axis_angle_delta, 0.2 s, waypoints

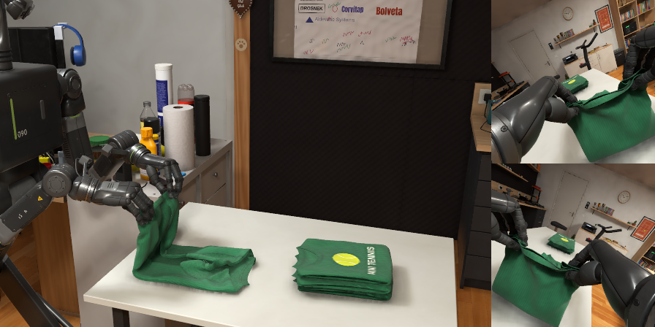R 454 -80 971, 43 36 -82, 86 9 50, 1, tips 15 37 126, 22 51 126, 4 54 127, -12 48 120, -28 49 109. L 452 58 971, 48 -31 -82, -86 1 -50, 0, tips 13 -39 124, 21 -52 126, 5 -54 127, -12 -47 120, -28 -49 110. Base. Camera 1085 -1195 1531, -30 90 -32, 95 32 0

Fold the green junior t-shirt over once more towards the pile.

right position: -0.1 0.0 0.0; rotation: -0.30 -0.79 0.54 0.8; gripper: 0.0; thumb: 0.4 3.7 -1.7; index: -0.4 -2.1 -0.9; middle: 0.1 -1.1 -0.6; ring: 0.0 0.1 0.1; little: 0.1 0.1 -0.1
left position: -0.1 0.0 0.0; rotation: 0.34 -0.88 -0.32 0.1; thumb: 0.6 -3.3 -1.6; index: -0.2 2.0 -0.9; middle: 0.0 1.3 -0.6; ring: 0.0 0.0 0.0; little: 0.0 -0.1 0.0
base: 9.0 0.1 0.0
